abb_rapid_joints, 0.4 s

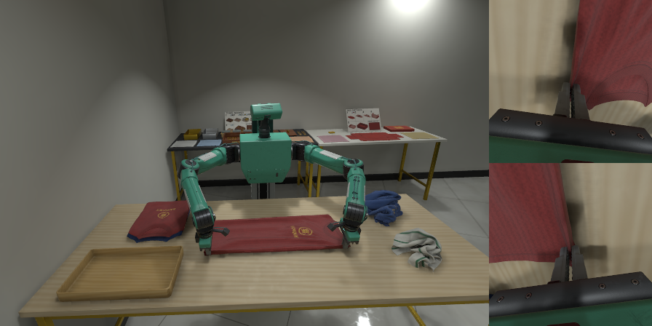R joints 97 29 -114 54 -68 91 -69, 723 -317 23, -26 0 -97, 97 0 -26, 6. L joints 91 30 -100 55 102 -96 -66, 723 301 24, -25 1 -97, -97 0 25, 4. Torso joints 508. Base. Camera 1690 -150 797, -94 1 -35, 2 100 -3
T_ROB_R: MoveAbsJ [96.9,29.4,-113.7,53.6,-67.6,91.1,-69.3], vmax, fine, tool0;
T_ROB_R: g_MoveTo 5.8;
T_ROB_L: MoveAbsJ [91.2,30.0,-99.6,54.8,101.6,-96.2,-65.5], vmax, fine, tool0;
T_ROB_L: g_MoveTo 3.8;
Set_torso [507.8];
Set_base [0.0,0.0,0.0];

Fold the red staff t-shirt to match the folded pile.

T_ROB_R: MoveAbsJ [97.0,29.2,-113.6,53.1,-67.5,91.5,-69.6], vmax, fine, tool0;
T_ROB_R: g_MoveTo 23.8;
T_ROB_L: MoveAbsJ [91.6,29.7,-100.2,54.4,102.2,-96.2,-65.8], vmax, fine, tool0;
T_ROB_L: g_MoveTo 23.8;
Set_torso [507.0];
